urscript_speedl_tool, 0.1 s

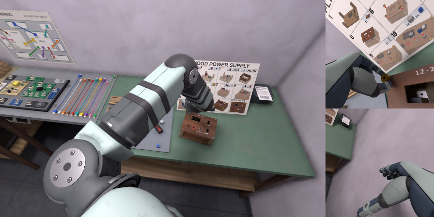R 520 215 -184, 0 100 0, 69 0 73, 81, tips 13 -10 103, 18 89 104, 3 90 105, -11 90 102. L 134 670 511, -2 100 3, 17 3 -98, 8, tips 15 -24 104, 13 -53 105, 6 -38 57, -9 -35 51. Base. Head 43 52. Camera 764, 0 79 62, 100 0 0

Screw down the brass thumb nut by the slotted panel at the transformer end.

speedl(in_tool([0.000, 0.000, 0.000, 0.00, 0.00, 0.00]), a=5) # right
rq_move(0) # right
set_thumb([0.000, 0.000, 0.000]) # right
set_index([0.000, 0.000, 0.000]) # right
set_middle([0.000, 0.000, 0.000]) # right
set_ring([0.000, 0.000, 0.000]) # right
speedl(in_tool([0.000, 0.000, 0.000, 0.00, 0.00, 0.00]), a=5) # left
rq_move(255) # left
set_thumb([-0.010, -0.020, -0.002]) # left
set_index([0.005, 0.023, -0.007]) # left
set_middle([0.000, 0.000, 0.000]) # left
set_ring([0.000, 0.000, 0.000]) # left
set_base([0.000, 0.000, 0.00])
set_head([0.00, 0.00])
